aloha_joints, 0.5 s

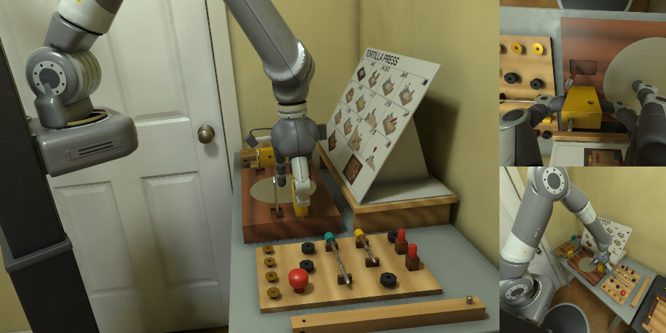R joints 39 34 -7 116 -1 34 -116, 397 -344 85, 0 -1 -100, 57 82 -1, 43, tips 0 -36 159, 30 95 176, 0 31 159, -30 95 176. Torso joints 861. Base. Camera -100 -926 461, 51 78 -36, 81 -58 -11
[0.680, 0.602, -0.129, 2.025, -0.023, 0.597, -2.018, 0.28, 0.000, -0.036, 0.159, 0.030, 0.095, 0.176, 0.000, 0.031, 0.159, -0.030, 0.095, 0.176, 0.861, 0.000, 0.000, 0.000]

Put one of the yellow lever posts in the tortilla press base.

[0.680, 0.596, -0.130, 2.026, -0.026, 0.602, -2.019, 0.31, 0.000, -0.038, 0.163, 0.030, 0.096, 0.176, 0.000, 0.033, 0.159, -0.030, 0.096, 0.176, 0.861, 0.000, 0.000, 0.000]
